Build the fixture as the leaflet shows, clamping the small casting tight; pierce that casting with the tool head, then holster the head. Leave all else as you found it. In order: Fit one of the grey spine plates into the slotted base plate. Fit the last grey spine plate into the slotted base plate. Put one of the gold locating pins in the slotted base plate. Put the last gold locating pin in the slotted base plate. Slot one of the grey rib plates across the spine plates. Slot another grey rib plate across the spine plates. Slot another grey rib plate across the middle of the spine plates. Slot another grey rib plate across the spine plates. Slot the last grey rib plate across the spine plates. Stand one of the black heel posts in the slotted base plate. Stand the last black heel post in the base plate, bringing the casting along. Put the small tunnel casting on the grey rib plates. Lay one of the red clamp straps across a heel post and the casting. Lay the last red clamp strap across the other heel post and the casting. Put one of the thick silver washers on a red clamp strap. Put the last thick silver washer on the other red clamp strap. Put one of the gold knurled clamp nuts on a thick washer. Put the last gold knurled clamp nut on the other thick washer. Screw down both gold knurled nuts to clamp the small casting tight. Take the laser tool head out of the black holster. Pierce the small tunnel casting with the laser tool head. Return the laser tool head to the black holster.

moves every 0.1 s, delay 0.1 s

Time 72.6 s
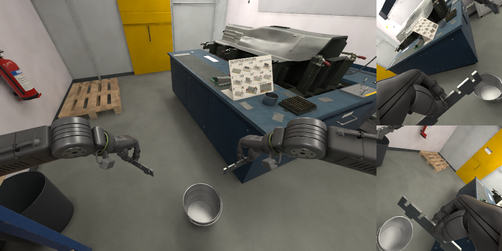C540 R547597324500600500450500587000t513533604i521545606m506545605r492536547l482535543e624551265 L455597325500600500449500414000t512467604i520455605m505455606r492464547l482465543e378553267 E500540

B509459505
B510455506
B512451506
B513448507
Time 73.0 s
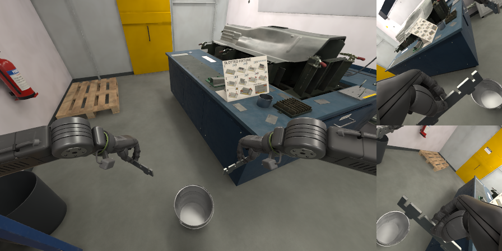C540 R547597324500600500450500587000t513533604i521545606m506545605r492536547l482535543e624551265 L455597325500600500449500414000t512467604i520455605m505455606r492464547l482465543e378553267 E500540

B513445507
B514441508
B515438508
B516436508
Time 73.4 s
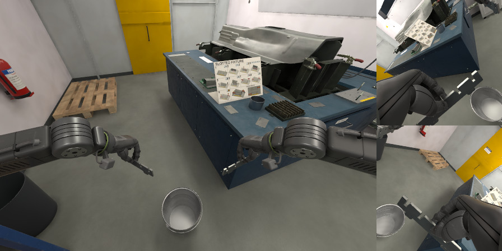C540 R547597324500600500450500587000t513533604i521545606m506545605r492536547l482535543e624551265 L455597325500600500449500414000t512467604i520455605m505455606r492464547l482465543e378553267 E500540

B516433508
B516431509
B517430509
B517429509
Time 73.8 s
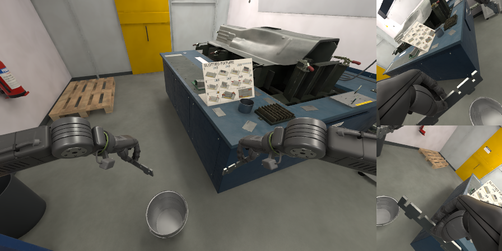C540 R547597324500600500450500587000t513533604i521545606m506545605r492536547l482535543e623551265 L455597325500600500449500414000t512467604i520455605m505455606r492464547l482465543e377553267 E500540

B517427509
B518427509
B518427509
B518426510
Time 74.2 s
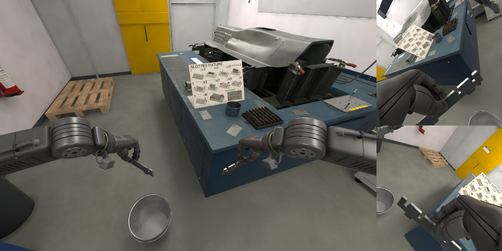C540 R547597324500600500450500587000t513533604i521545606m506545605r492536547l482535543e623551265 L455597325500600500449500414000t512467604i520455605m505455606r492464547l482465543e377553267 E500540

B518426510
B517428509
B517429509
B517430509
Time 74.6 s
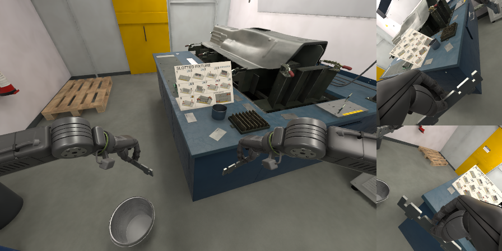C540 R547597324500600500450500587000t513533604i521545606m506545605r492536547l482535543e623551265 L455597325500600500449500414000t512467604i520455605m505455606r492464547l482465543e377553267 E500540

B517431509
B516434508
B515436508
B515438508
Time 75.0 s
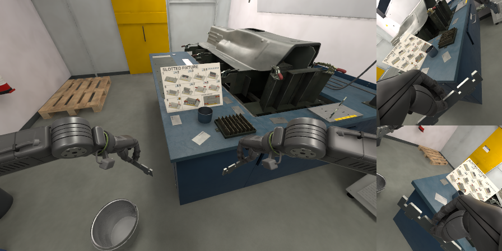C540 R547597324500600500450500587000t513533604i521545606m506545605r492536547l482535543e623551265 L454597325500600500449499414000t512467604i520455605m505455606r492464547l482465543e377553267 E500540

B514441508
B513445507
B512448506
B512451506
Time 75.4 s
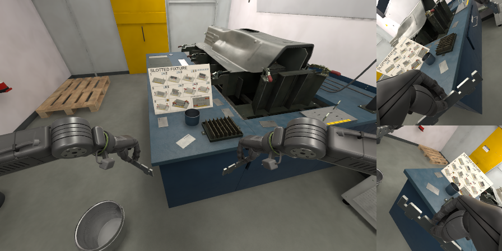C540 R547597324500600500450500587000t513533604i521545606m506545605r492536547l482535543e623551265 L454597325500600500449500414000t512467604i520455605m505455606r492464547l482465543e377553267 E500540

B511455506
Ri497493497m499492496 B510460505
B508464505
B507468504
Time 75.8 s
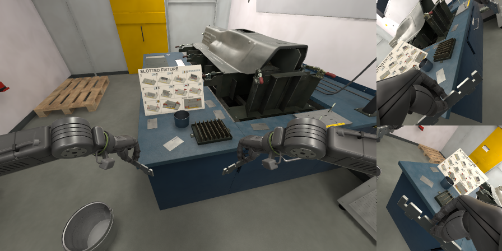C540 R547597324500600500450500587000t513533604i520545606m506545605r492536547l482535543e623551265 L454597325499600500449499414000t512467604i520455605m505455606r492464547l482465543e377553267 E500540

B506472504
B506477503
B505482502
B503487501
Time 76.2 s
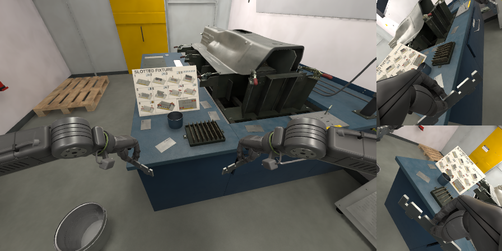C540 R547597324499600500450500587000t513533604i520545606m506545605r492536547l482535543e623551265 L454597325499600500449499414000t512467604i520455605m505455606r492464547l482465543e377553267 E500540

B502492501
hold
B500497501
B501494501
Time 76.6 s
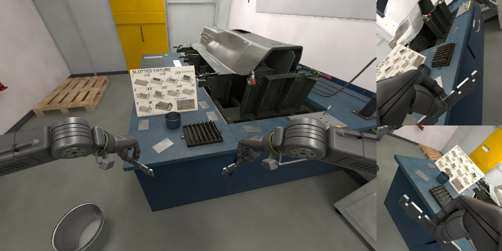C540 R547597324500600500450500587000t513533604i520545606m506545605r492536547l482535543e624551265 L455597325500600500449500414000t512467604i520455605m505455606r492464547l482465543e377553267 E500540

B503489502
B504483502
B505478503
B507473503
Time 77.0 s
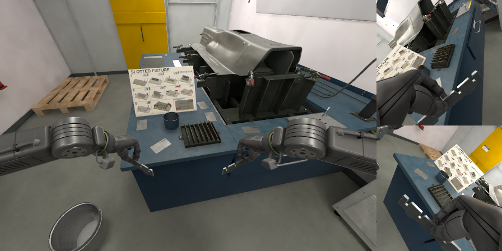C540 R547597324500600500450500587000t513533604i520545606m506545605r492536547l482535543e624551265 L455597325500600500449500414000t512467604i520455605m505455606r492464547l482465543e378553267 E500540

B508469504
B509465505
Rt501515493i498492496 B510460505
Lt500486494m499510494 B511456505
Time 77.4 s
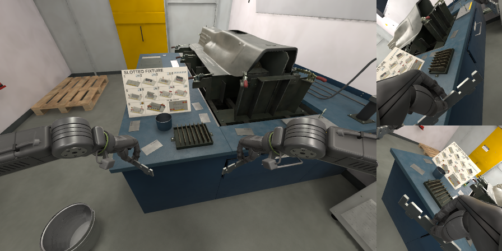C540 R547597324500600500450500587000t513534604i520545606m506545605r492536547l482535543e624551265 L455597325500600500449500414000t512467604i520455605m505455606r492464547l482465543e378553267 E500540

B511452506
B512449507
B514445508
B515442508
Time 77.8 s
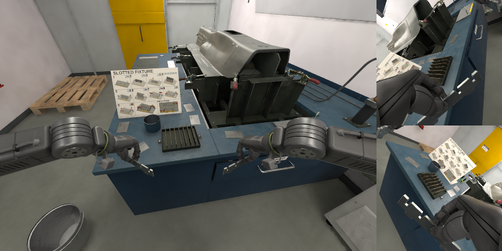C540 R547597324500600500450500587000t513533604i520545605m506545605r492536547l482535543e624551265 L455597325500600500449500414000t513467604i520455605m506456605r492464547l482465543e378553267 E500540

B515439508
B515436508
B516434509
B517432509
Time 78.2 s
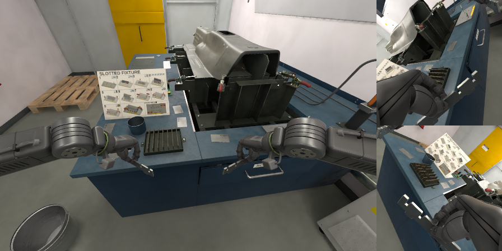C540 R547597324500600500450500587000t513533604i520545605m506545605r492536547l482535543e624551265 L455597325500600500449500414000t513467604i520455605m506456605r492464547l482465543e377553267 E500540

B518430509
B518429509
B518428509
B518427510
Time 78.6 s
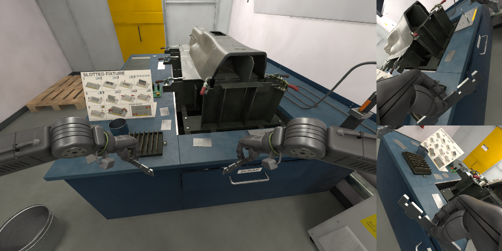C540 R547597324500600500450500587000t513533604i520545605m506545605r492536547l482535543e623551265 L455597325500600500449500414000t513467604i520455605m506456605r492464547l482465543e377553267 E500540

B518426510
B518426510
B518427509
B518428509
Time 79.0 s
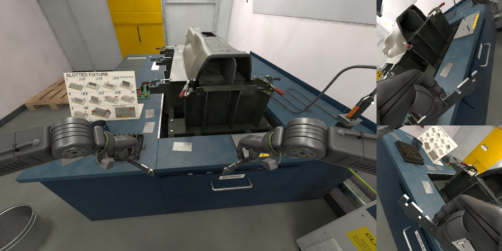C540 R547597324500600500450500587000t513533604i520545605m506545605r492536547l482535543e623551265 L455597325500600500449500414000t513467604i520455605m506456605r492464547l482465543e377553267 E500540

B518429509
B518430510
B517431509
B517433509
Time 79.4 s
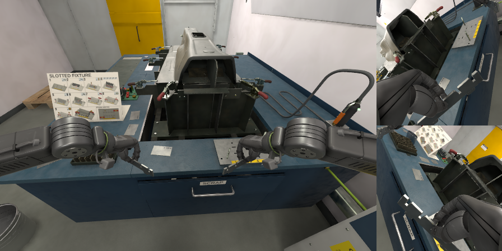C540 R547597324500600500450500587000t513533604i520545605m506545605r492536547l482535543e623551265 L455597325500600500449500414000t513467604i520455605m506456605r492464547l482465543e377553267 E500540

Rt502515494i499493498 B516436509
B515439508
B514441507
B514444507
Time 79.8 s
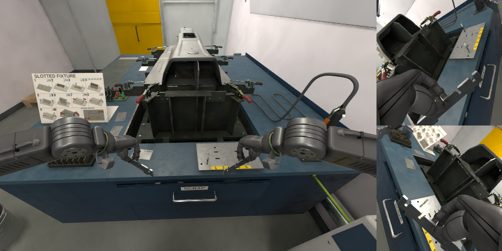C540 R547597324500600500450500587000t513533604i521545606m506545605r492536547l482535543e623551265 L455597325500600500449500414000t513467604i520455605m506456605r492464547l482465543e377553267 E500540

B513448507
B512452507
B511455506
B510459505
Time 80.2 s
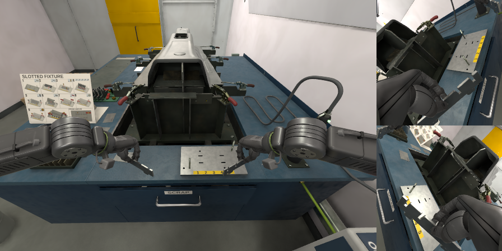C540 R547597324500600500450500587000t513533604i521545606m506545605r492536547l482535543e623551265 L454597325500600500449499414000t513467604i520455605m506456605r492464547l482465543e377553267 E500540

B509463505
B508468505
B507473504
B506477503
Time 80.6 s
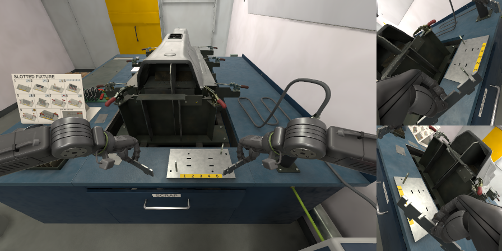C540 R547597324499600500450500587000t513533604i521545606m506545605r492536547l482535543e623551265 L454597325499600500449499414000t513467604i520455605m506456605r492464547l482465543e377553267 E500540

B504482502
B503487501
Lt499485494m499508495 B502492501
hold
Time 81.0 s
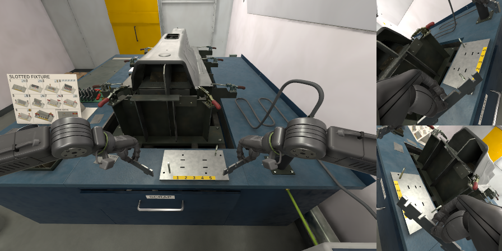C540 R547597324500600500450500587000t513533604i521545606m506545605r492536547l482535543e623551265 L454597325499600500449499414000t513467604i520455605m506456605r492464547l482465543e377553267 E500540

hold
hold
hold
hold
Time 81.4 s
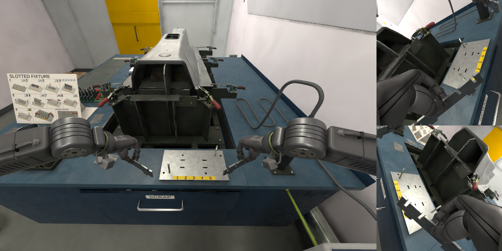C540 R547597324500600500450500587000t513533604i521545606m506545605r492536547l482535543e624551265 L455597325500600500449500414000t512467604i520455605m507455605r492464547l482465543e377553267 E500540

hold
L515500507501496500500
L530502516501491500500
L545504525502486499500
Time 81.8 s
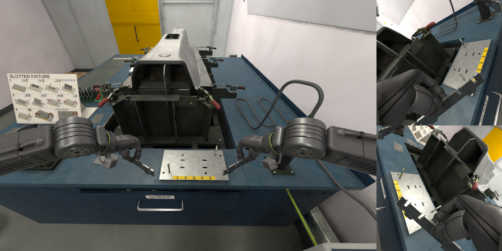C540 R547597324500600500450500587000t513533604i521545606m506545605r492536547l482535543e624551265 L459598327500600500453500412000t512467604i520455605m507455605r492464547l482465543e380553273 E500540

L552506529502484499500
L556506530503483499500e551501561
L557505530503483499500e558489557
L557505530503483499500e566478552
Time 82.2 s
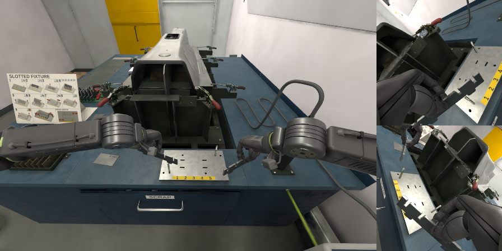C540 R547597324500600500450500587000t513533604i521545606m506545605r492536547l482535543e623551265 L477600337500600502470502405000t512467604i520455605m507455605r492464547l482465543e396552293 E500540

L557505531503483499500e571470545
L556505531504483499500e575467537
L555506530504483499500e577475530
L548511527504485499500e567490522
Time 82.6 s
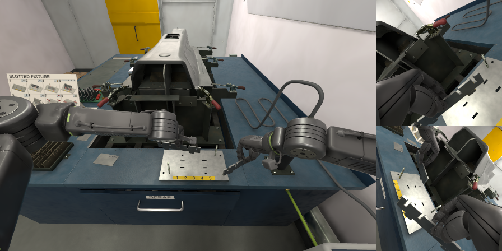C540 R547597324500600500450500587000t513533604i521545606m506545605r492536547l482535543e623551265 L496603348500600504490504401000t512467604i520455605m507455605r492464547l482465543e420542306 E500540

L539519522503487499500
L525528514
L512535507
L503539501t500486494m498509495
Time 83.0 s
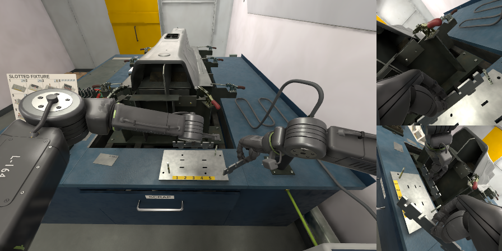C540 R547597324500600500450500587000t513533604i521545606m506545605r492536547l482535543e623551265 L506611354500600506501506400000t512467604i520455605m507455605r492464547l482465543e435546311 E500540

L500541499501499500500e508525503
L499540499e509524503
L499536499e507520501
L499524499
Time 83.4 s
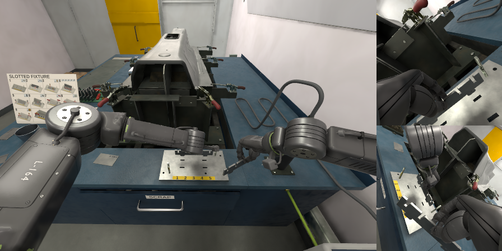C540 R547598324500600500450500587000t513533604i521545606m506545605r492536547l482535543e623551265 L507626355500600507502507400000t512467604i520455605m506455605r492464547l482465543e438555312 E500540

hold
hold
L499499498
hold
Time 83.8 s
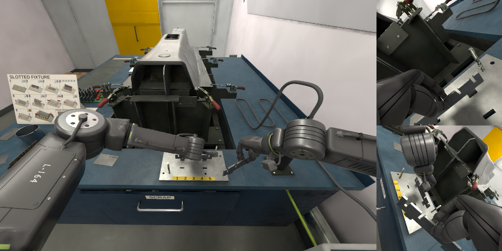C540 R547598324500600500450500587000t513533604i521545606m506545605r492536547l482535543e623552265 L507629355500600507502507400000t512467604i520455605m506455605r492464547l482465543e439557312 E500540

Rt503515495
hold
hold
L498499499
